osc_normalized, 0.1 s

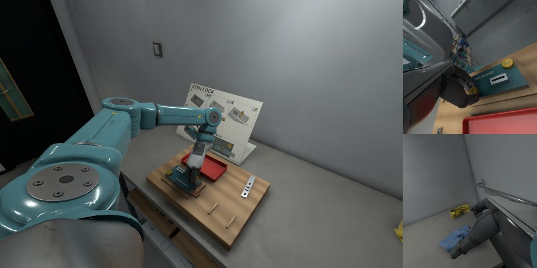R 425 -269 226, 36 77 -53, 92 -38 6, 96, tips 15 -12 123, 21 106 124, 4 106 125. L 364 446 87, 0 1 -100, 81 59 0, 17, tips 15 -31 124, 24 -63 125, 6 -63 125. Base. Head 55 34. Camera 124 72 570, 48 68 -55, 82 -58 0

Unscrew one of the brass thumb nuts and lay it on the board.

[0.000, 0.000, 0.000, 0.000, 0.000, 0.000, -1.00, 0.000, 0.000, 0.000, 0.000, 0.000, 0.000, 0.000, 0.000, 0.000, 0.000, 0.000, 0.000, -0.001, -0.003, 0.332, 0.95, 0.001, -0.017, -0.006, 0.001, 0.010, -0.002, 0.000, 0.010, -0.004, 0.000, 0.000, 0.000, 0.000, 0.000]
